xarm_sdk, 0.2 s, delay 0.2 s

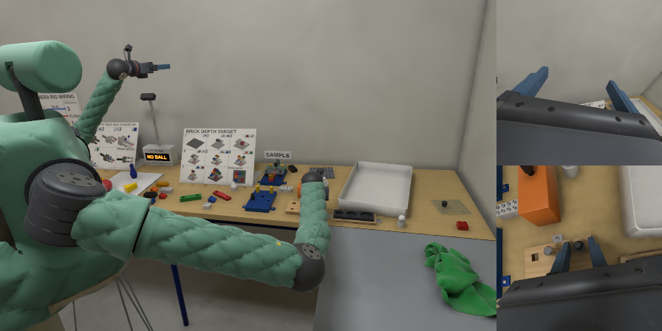R 968 37 39, 49 46 -74, 69 -73 0, 33. L 548 634 628, 93 37 -7, 37 -93 -2, 110. Base. Camera 133 -950 767, 43 82 -39, 87 -49 -9
right.set_servo_cartesian([968.2, 37.3, 38.9, 180.0, -42.0, 43.3])
right.set_gripper_position(255)
left.set_servo_cartesian([547.7, 633.6, 627.7, -166.1, -85.7, 8.0])
left.set_gripper_position(850)
base.move(0.0, 0.0, 0.0)

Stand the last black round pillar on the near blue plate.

right.set_servo_cartesian([968.1, 37.3, 39.5, 180.0, -42.0, 43.3])
right.set_gripper_position(15)
left.set_servo_cartesian([547.6, 633.5, 627.8, -166.1, -85.7, 8.0])
